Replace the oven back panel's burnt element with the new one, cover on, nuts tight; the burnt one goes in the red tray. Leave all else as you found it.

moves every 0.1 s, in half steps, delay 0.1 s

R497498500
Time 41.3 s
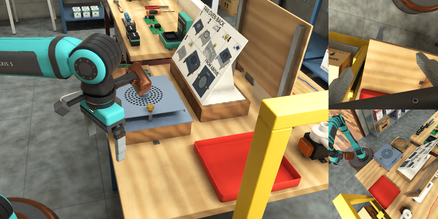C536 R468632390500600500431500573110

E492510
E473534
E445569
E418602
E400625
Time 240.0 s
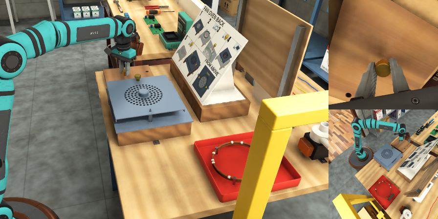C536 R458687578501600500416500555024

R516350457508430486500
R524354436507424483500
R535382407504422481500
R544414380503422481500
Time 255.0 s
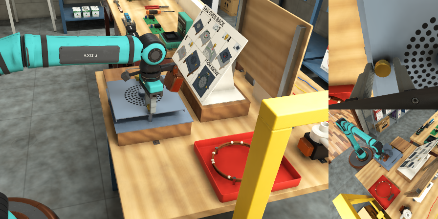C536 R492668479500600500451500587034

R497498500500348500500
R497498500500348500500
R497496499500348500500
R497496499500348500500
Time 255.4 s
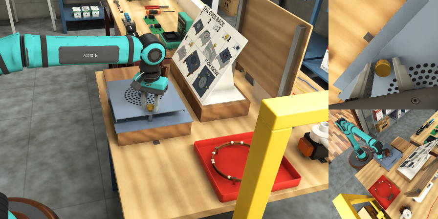C536 R492668479500600500402500522034

R498496498500348500500
R498498500500348500500
R498498499500348500500
R497498501500372500500
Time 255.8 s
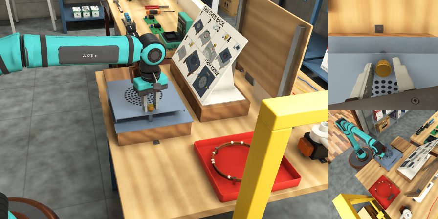C536 R492668479500600500418500442034

R497498500500416500500
hold
hold
R497496499498498501466
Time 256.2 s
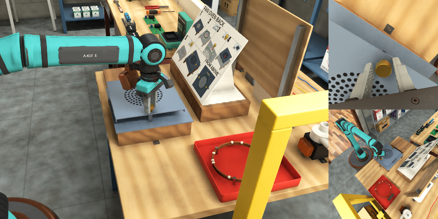C536 R492668479500600500453500412034

hold
R498496501500500500500
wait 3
R498496501500546500500
R498496501500594500500
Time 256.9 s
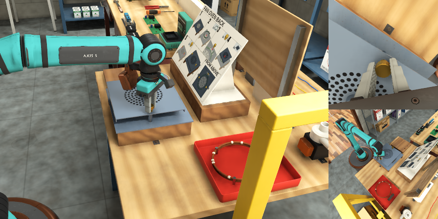C536 R492668479500600500453500411024

R497496499500634500500
R497496500500648500500
R497496500500652500500
R497496501500652500500
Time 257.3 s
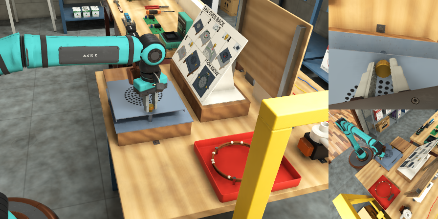C536 R492669479500600500413500451024

R498496501500652500500
R498496502500652500500
R498496500500652500500
R498496501500652500500
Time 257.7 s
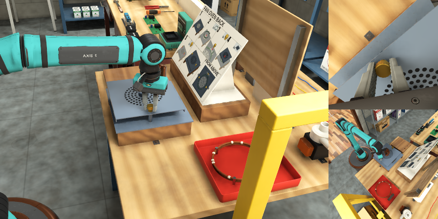C536 R492669479500600500405500532024

R498496501500652500500
R499496501500652500500
R497496500500652500500
R497496501500652500500
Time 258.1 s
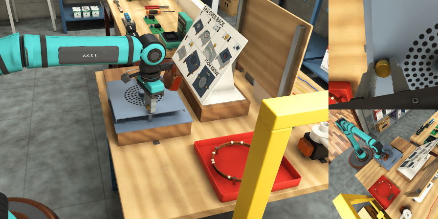C536 R492669479500600500460500592024

R498496500500652500500
R498496500500652500500
R498496500500654500500
R498496501500654500500
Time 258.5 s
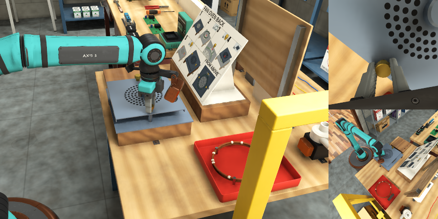C536 R492669479500600500531500595024

R498496501500652500500
R497496500500652500500
R497496501500652500500
R498496499500652500500
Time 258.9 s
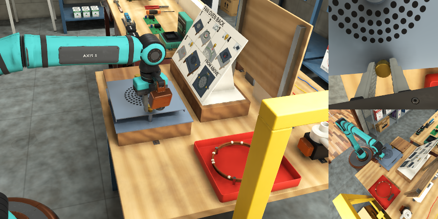C536 R492669479500600500595500530024

R498496500500652500500
R498496500500644500515
R498496501500606500510
R497496499500562500500
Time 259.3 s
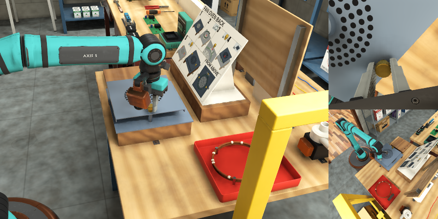C536 R492669479500600500587500450034

hold
R497496500500500500500
R497498500500454500500
R497498500500408500500
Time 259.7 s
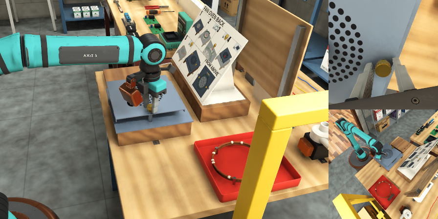C536 R492668479500600500570500429034

R497498500500370500500
R497496499500354500500
R498496501500350500500
R498498500502348500500
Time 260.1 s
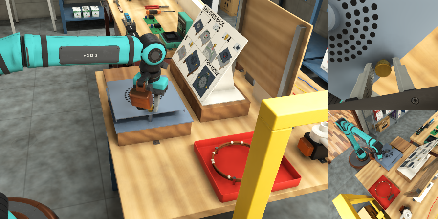C536 R492668479500600500598500479034

R498498500502348500500
R496498499500348498500
R496496500501348498500
R496496499501348498500
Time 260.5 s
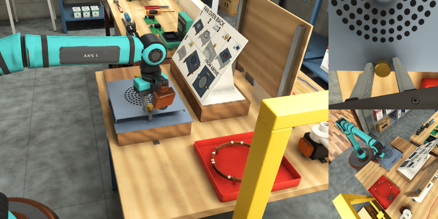C536 R492668479499600500581500558034

R497496500500348500500
R497498499500348500500
R498498501500348500500
R498498500502348500500
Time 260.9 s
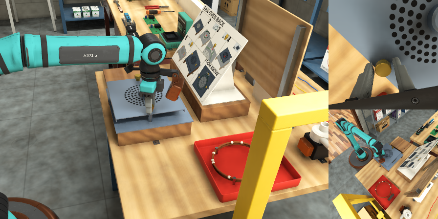C536 R492668479500600500512500599034

R498498500502348500500
R498498499503346499500
R498496499501346498500
R497496500500348500500
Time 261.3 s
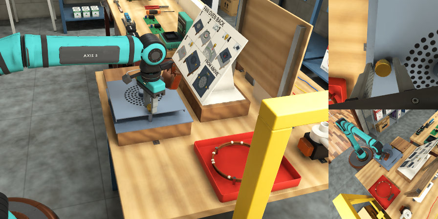C536 R492669479500600500434500575034

R497496500500348500500
R497498499500348500500
R498498498500348500500
R496498500500348500500
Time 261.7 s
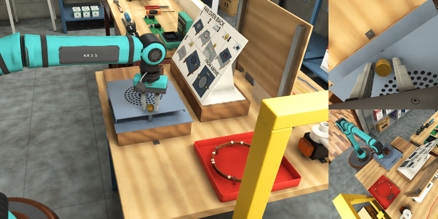C536 R492668479500600500400500501034

R498498502500348500500
R497498501500348500500
R497498500500348500500
R497498500500356500500
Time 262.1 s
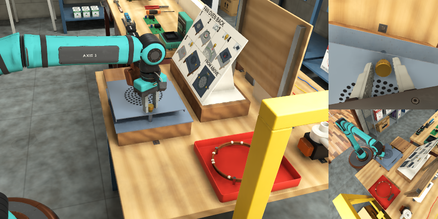C536 R492668479500600500432500427034

R497496499500394500500
hold
R498496500500476500500
R498498500500494500466
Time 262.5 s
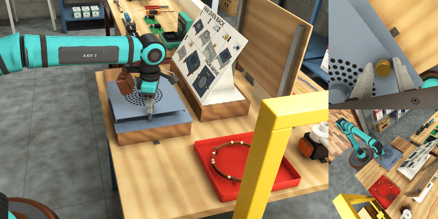C536 R492668479500600500490500400034

hold
hold
hold
R498498500500508500500
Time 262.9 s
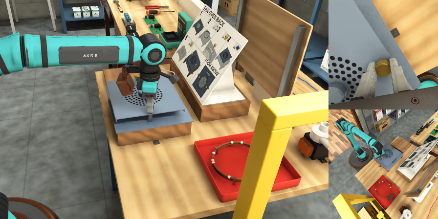C536 R492668479500600500493500400024

R498498500500546500500
R498498500500592500500
R498498500500628500500
R498498501500644500500
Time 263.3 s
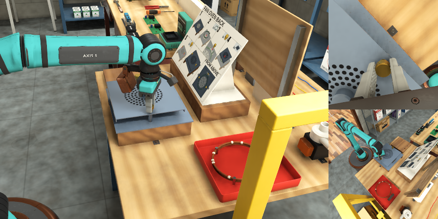C536 R492668479500600500466500406024

R498498501500650500500
R497498500500652500500
R497498500500652500500
R497498501499652502500
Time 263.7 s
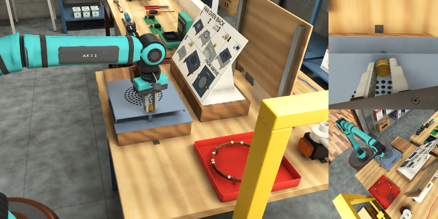C536 R492668479500600500408500461024

R498498501499652502500
R498498502500652500500
R498498500500652500500
R498498501500652500500
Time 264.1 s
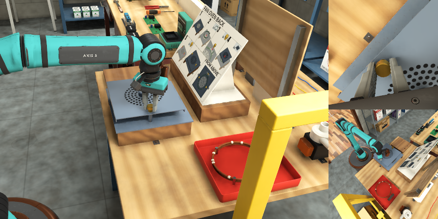C536 R492668479500600500409500542024

R498498501500652500500
R499496501500652500500
R497496500500654500500
R497496501500654500500
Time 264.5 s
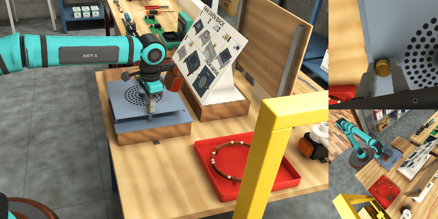C536 R492668479500600500470500595024

R498496500500652500500
R498496500500652500500
R498496500500652500500
R498496501500652500500
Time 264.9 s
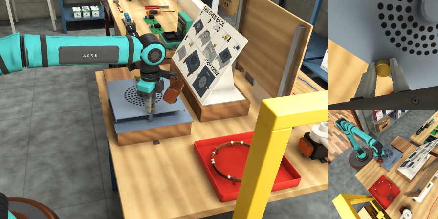C536 R492668479500600500551500586024

R498496501500652500500
R497496500500652500500
R498496499500654500500
R498496499500654500500
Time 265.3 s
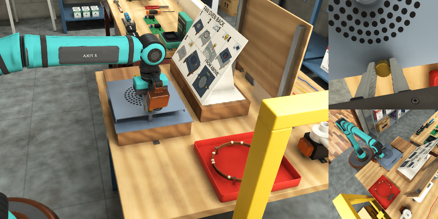C536 R492669479500600500598500521024

R498496500500654500500
R498496500500646500500
R498496501500610500500
hold
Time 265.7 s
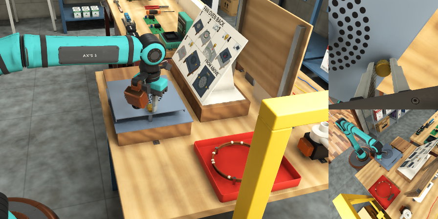C536 R492668479500600500582500443024

hold
hold
hold
hold
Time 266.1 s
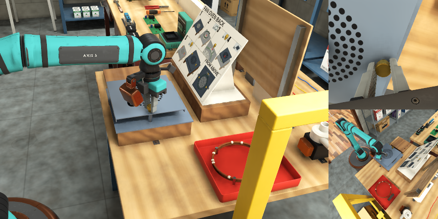C536 R492668479500600500571500430024

R497498500500502500515
R497498500500502500510
hold
hold
R496480499
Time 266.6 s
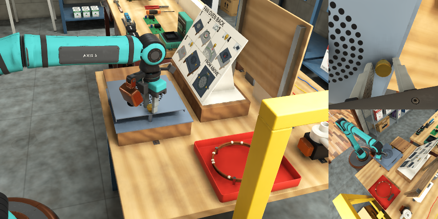C536 R492668479500600500571500429034

R494452500
R484424499500484497509
R469410500503454492500
R451408498503420486518
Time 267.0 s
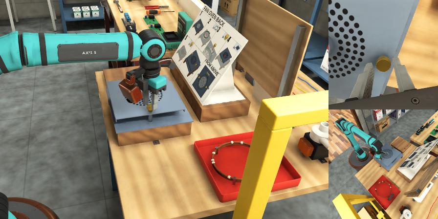C536 R491663479500600500571500430035

R435410498503392479500
R427414496500378476510
R423418497496370473500
R422420497491370469511
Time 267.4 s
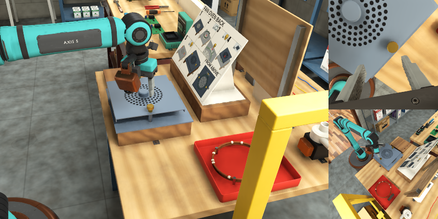C536 R483649479509600504596493473063

R421420498487370469500
R428426496487380469506
R439434496487398474500
R454454498490426480500
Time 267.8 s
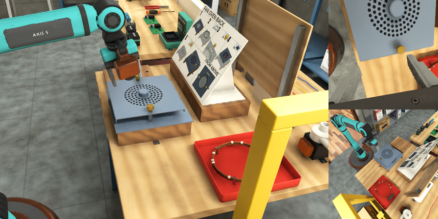C536 R471637478521597509588478542080

R472472498493458488500
hold
hold
hold
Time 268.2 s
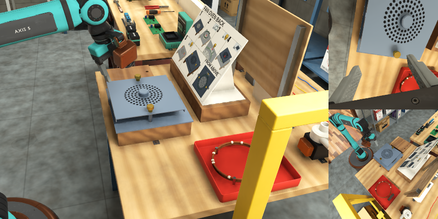C536 R466631478526596511568474569080

hold
hold
hold
hold
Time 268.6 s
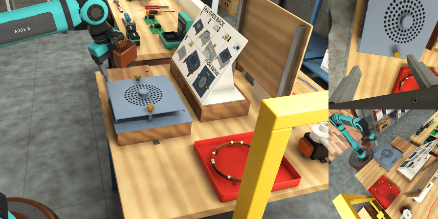C536 R466631478526596512567474569080

hold
hold
hold
hold
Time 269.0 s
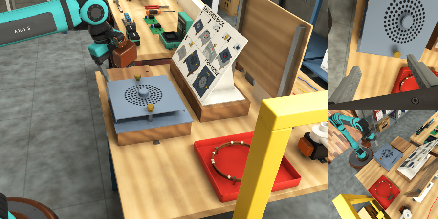C536 R466631478526596512568474569080

done
